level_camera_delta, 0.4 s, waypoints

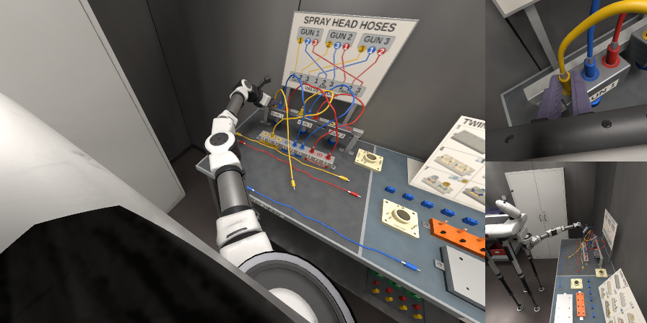R 159 423 794, 72 51 48, 56 -1 -83, 13. Base. Camera 595, 0 75 67, 100 0 0

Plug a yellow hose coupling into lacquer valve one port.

R500500500500500500515 B500500500
